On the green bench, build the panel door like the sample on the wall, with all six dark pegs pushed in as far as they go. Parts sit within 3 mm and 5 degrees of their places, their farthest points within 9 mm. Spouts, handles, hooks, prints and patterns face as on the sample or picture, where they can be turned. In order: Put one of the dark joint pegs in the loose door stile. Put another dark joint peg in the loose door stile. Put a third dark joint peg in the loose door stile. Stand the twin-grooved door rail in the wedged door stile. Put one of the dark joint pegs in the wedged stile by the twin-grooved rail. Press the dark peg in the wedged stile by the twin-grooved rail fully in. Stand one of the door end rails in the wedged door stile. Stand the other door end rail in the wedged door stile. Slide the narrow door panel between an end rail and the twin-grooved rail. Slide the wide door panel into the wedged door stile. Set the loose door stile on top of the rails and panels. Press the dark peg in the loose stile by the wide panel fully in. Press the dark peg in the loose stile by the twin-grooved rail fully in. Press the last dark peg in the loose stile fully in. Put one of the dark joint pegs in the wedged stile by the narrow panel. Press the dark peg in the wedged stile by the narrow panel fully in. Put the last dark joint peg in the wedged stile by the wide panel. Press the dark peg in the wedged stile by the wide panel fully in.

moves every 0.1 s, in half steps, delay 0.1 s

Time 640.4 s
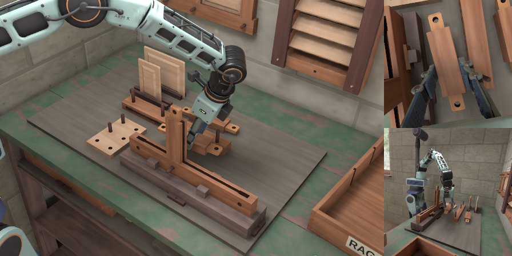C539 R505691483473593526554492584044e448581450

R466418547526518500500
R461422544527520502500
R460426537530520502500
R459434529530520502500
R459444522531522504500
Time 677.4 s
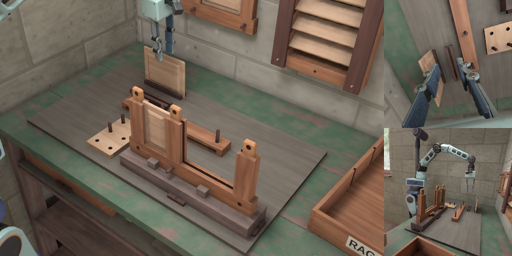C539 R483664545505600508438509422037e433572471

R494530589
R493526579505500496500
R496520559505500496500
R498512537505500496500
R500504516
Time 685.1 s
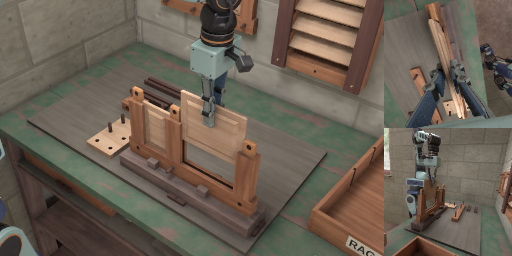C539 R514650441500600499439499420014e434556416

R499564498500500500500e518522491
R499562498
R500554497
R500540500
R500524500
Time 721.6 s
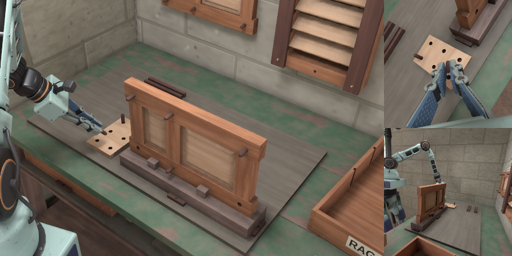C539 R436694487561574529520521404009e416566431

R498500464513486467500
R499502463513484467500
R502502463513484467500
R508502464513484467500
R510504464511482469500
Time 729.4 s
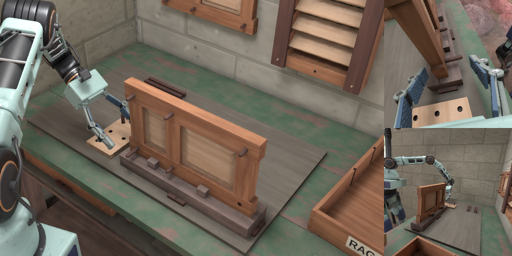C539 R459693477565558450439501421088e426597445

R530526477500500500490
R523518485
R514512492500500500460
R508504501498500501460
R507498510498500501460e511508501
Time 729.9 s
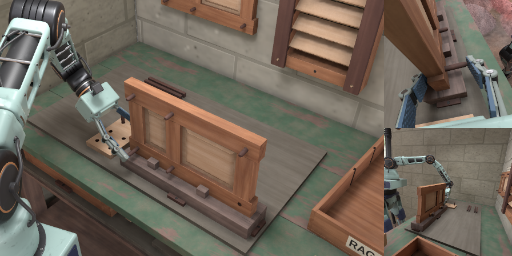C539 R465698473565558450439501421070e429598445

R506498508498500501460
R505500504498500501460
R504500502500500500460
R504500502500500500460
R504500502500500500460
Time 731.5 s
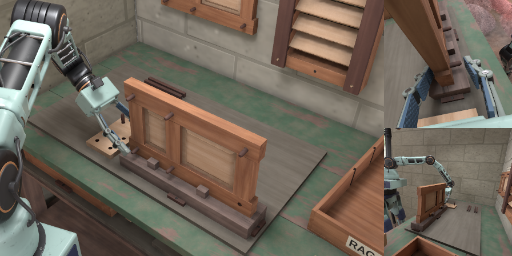C539 R464695477564558450439500421067e428599446

R458466535504504505500
R468476530509506508500
R478484527517510512500
R488494524521514517500
R496502521523514520500
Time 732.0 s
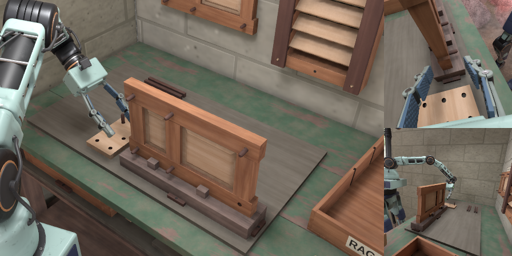C539 R454687487556567452434502425067e427596445

R496506521526516520500
R497506522526516520460
R500508526526516520460
R501508527525516519460
R500508530525516519467
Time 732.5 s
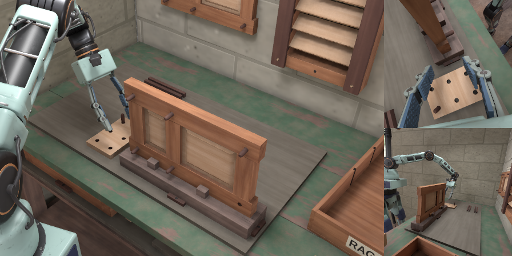C539 R453689493535586464423505437052e438587441

R500508533526516520500
R501510537526516520500
R502510542526516518500
R498512547526516518500
R496510551526516518500
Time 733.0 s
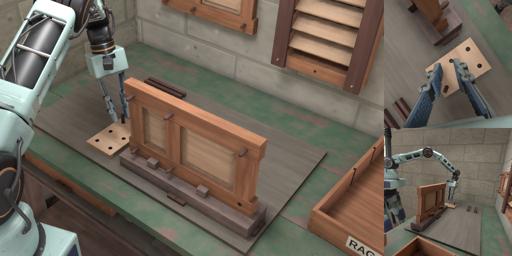C539 R453691503515597482413504451025e447583438

R497510552523516517500
R498508550521514514500
R498506537516508511500
R497504525510506507500
hold
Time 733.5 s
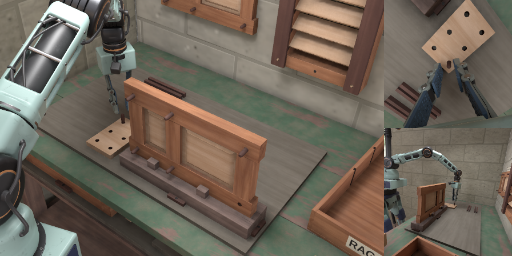C539 R453693515501600498408501461025e452585437

hold
R500500500
hold
R500502500
R500512500e507508500
R500524500
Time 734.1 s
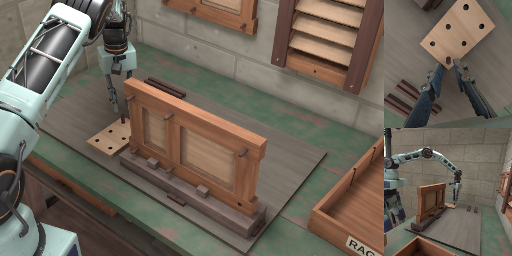C539 R452694517500600500407500463025e453586437

R500538500
R498544501
R498536501
R500522500
R500508500
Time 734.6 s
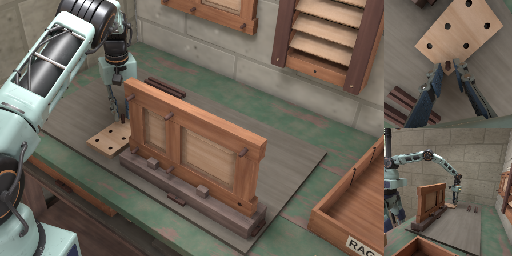C539 R452703517500600500407500463025e453592439

hold
hold
R500500500500498500475
hold
hold
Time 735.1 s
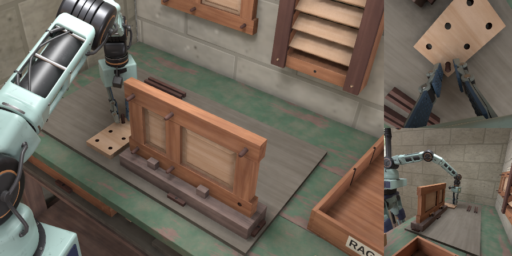C539 R452704517500600500408500462018e453593439

hold
hold
hold
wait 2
R500494500
R500484500
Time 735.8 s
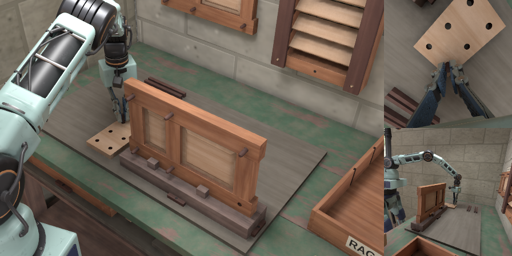C539 R452704517500600500408500462009e453593439

R499466498501502502500
R496448495500504503500
R489428489499506508500
R480420477498510514500
R473414468497516520500
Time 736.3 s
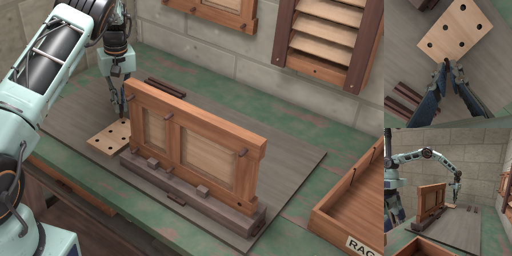C539 R451693515497600501407498465009e454584436

R471414459495522526500
R470420455495524529500
R471424452494524532500
R472428451494524532500
R478436451494522532500e543466444
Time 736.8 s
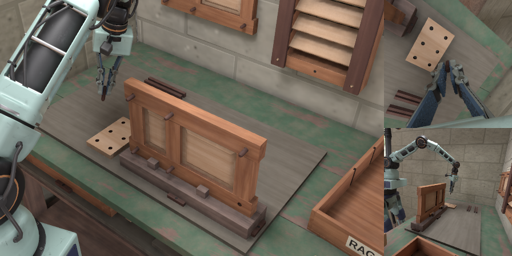C539 R443670504474597501405475484009e462568423

R483442452494522532500e543472441
R488446451494524532500e540474441
R489450450494524532500
R491454452494522532500
R493460452494522532500
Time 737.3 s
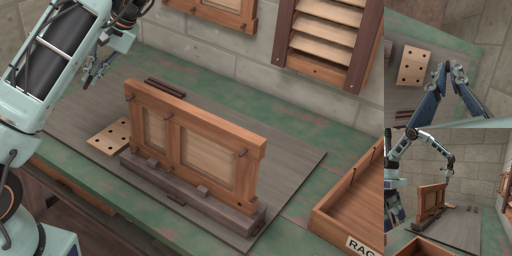C539 R439654491449586507414449506009e472558407

R498464451494522532500
R501470452494522532500
R503472452494522532500
R506476455494522532500
R507480454496522534500
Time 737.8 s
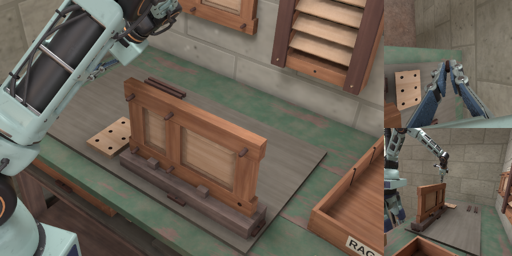C539 R438644476427566518439426527009e482554387

R510484454497520532500
R513486455496522531500
R514488456494522532500
R516492455494520532500
R519496455496520531500
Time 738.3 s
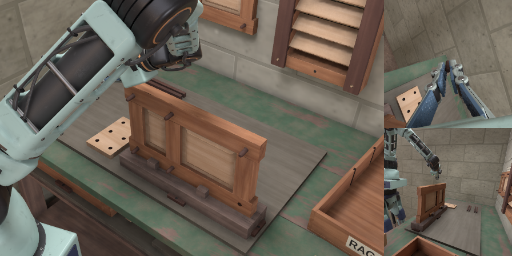C539 R441641465417546531467414539009e489556374

R520498457496520531500
R521500459496522531500
R524504462496522531500
R525506460496520531500
R525508460496520531500e529546442
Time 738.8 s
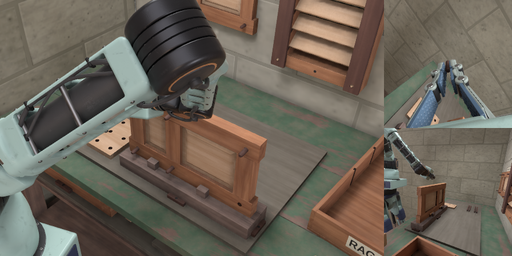C539 R447641452415519549506411545009e499566356

R526510462496520531500
R529512462496520531500
R532516466496522531500
R532518466496522531500
R533518464496522531500
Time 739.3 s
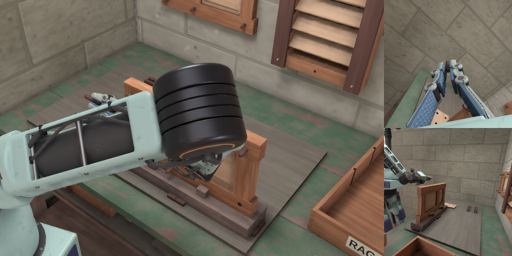C539 R454643443423499564538418544009e504576343

R533520467498520530500
R534522469498520530500
R537524469496522531500
R536526472495522529500
R536528472496522528500
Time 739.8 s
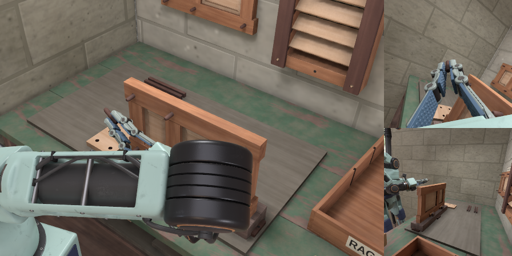C539 R464649433442481579568436534009e506591329

R539530472498522530500
R540532474496522531500
R542534475496522531500
R542534475496522531500
R543536477496522531500e484550459
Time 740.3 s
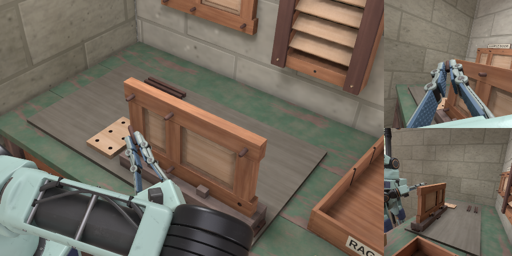C539 R476659425470469590591462517009e504607316

R544536479496524528500
R544538479496524528500
R545540480496522531500
R547542482496522531500
R547542482496524531500
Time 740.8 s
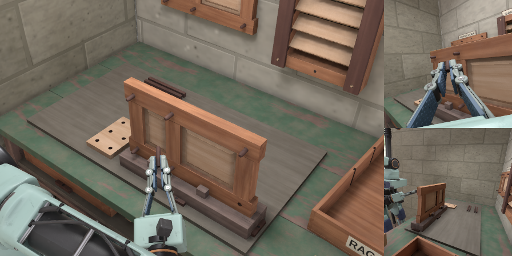C539 R489669419499468595600490497009e500619307

R545542483495524529500
R548546483495524529500
R547548486495522529500
R549548488496522531500
R549548488494524532500
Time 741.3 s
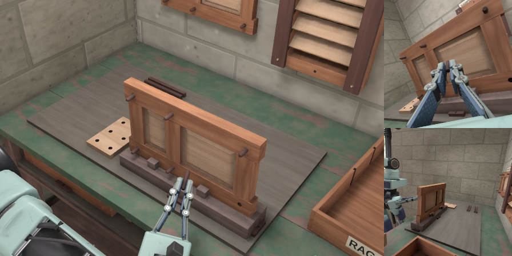C539 R500680415526474593596515478009e496626303

R549548488493524530500
R550548489493524530500
R550550492495524529500
R545548493495522526500e488522491
R541542494494518525500e488516491
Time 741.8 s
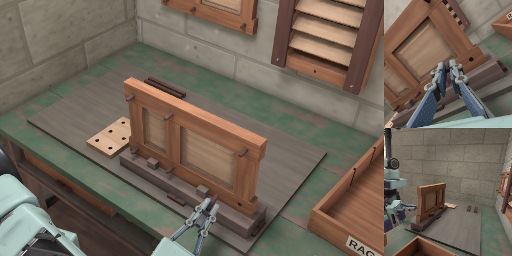C539 R515695412553491584579542455009e492634300

R529530495496514518500e495510496
R518520497497508512500
R509510498499504506500
hold
hold
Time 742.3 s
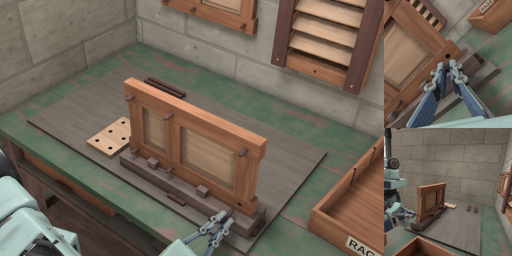C539 R521701411561500579569550447009e492635300

hold
R502498503
R505494504
R511492504
R512492506500502500500
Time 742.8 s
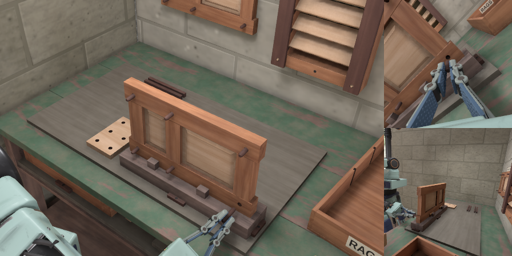C539 R523700411561500579569550447009e492635300

R512496509
R510498510
R509498511
R509498511
R506500508
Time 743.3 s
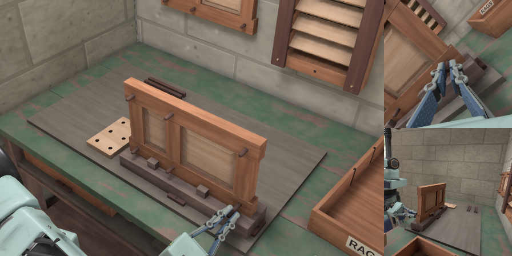C539 R525699414562500579568550446009e494635302

R504500505
R502500503
R502500503
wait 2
R501500502
R500500500500500500513
hold
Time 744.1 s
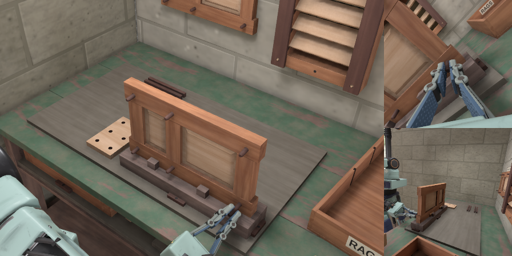C539 R526700415562500579568550446009e494635302

hold
hold
R499500498
R494500492
R489500483
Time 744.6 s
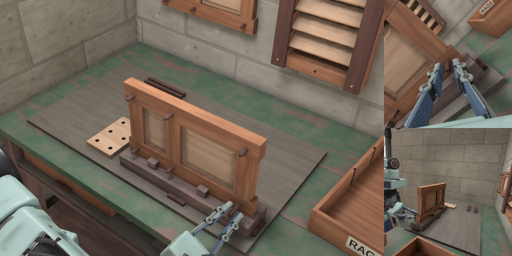C539 R526699415562500579568550446022e494635302

R482498473499498498500
R480494467498494497500
R491490472495486494500
R504484482493480490500
R517480492490474487500
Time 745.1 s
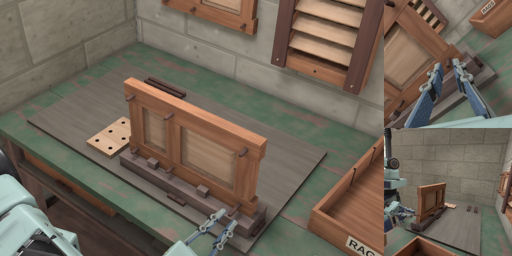C539 R522698407556500583574546450022e493625299

R523478500489470486500
R528480504487468487500
R526480505487468487540
R525480503488468484540
R524482502488468484540
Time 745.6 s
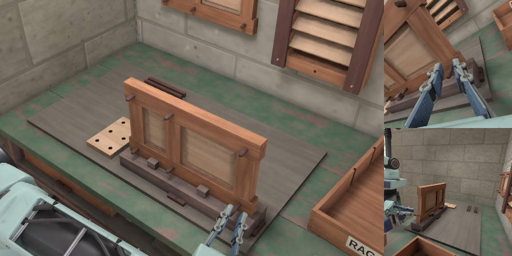C539 R528693407533504594589532468023e499610307

R524484505489468486540
R524486505489466486540
R521488504487466487532
R520490503487468487500
R520490503489468486500
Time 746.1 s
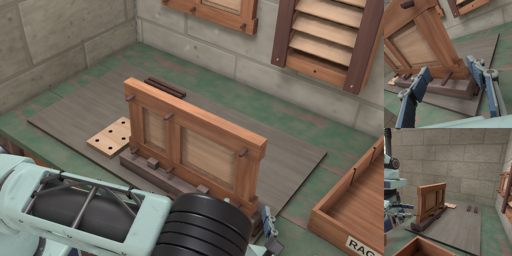C539 R534688408502513599598517495085e505599320

R518492504489468486500
R516494505487468487500
R516496505487468487500
R515498506487468487500
R512500506487468487500
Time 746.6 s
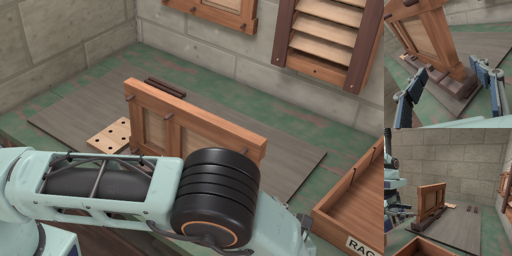C539 R539686409472527592596504528088e510596336

R509502505489468489500
R509502505489468489500
R509504505487466487500
R506506505487466487500
R503508508486468488500
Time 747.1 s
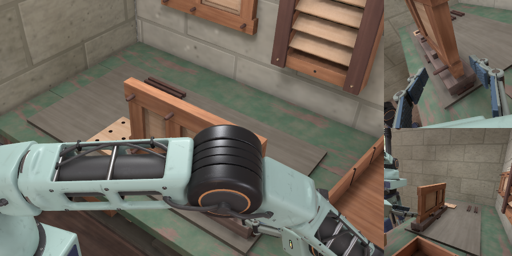C539 R542686410451541577584499554088e513599347

R503508508486470488500
R502508506487472490500
R500508507490474490500
R499506506491480492500
R500504503494488495500
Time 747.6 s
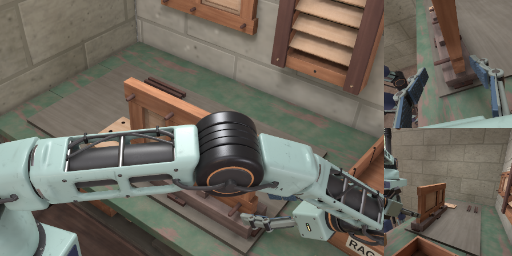C539 R543689413437556554564499577088e514604362

R500504500
R500502500500498500500
hold
hold
R494504505
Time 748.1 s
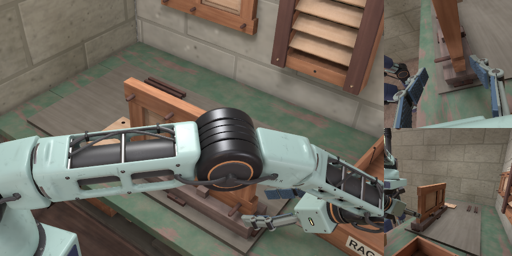C539 R543689413435558550561500579088e514605363

R486510511
R475520520
R468528524
R466530528
R470526526502500499490
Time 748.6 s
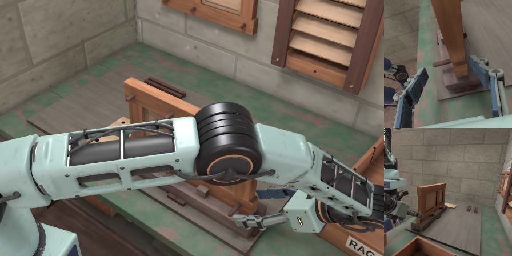C539 R537694417435557550561500579088e513603366

R478518517
R487512510499500498460
R499504508499500498460
R505502509502498499460
R505500506501498502460
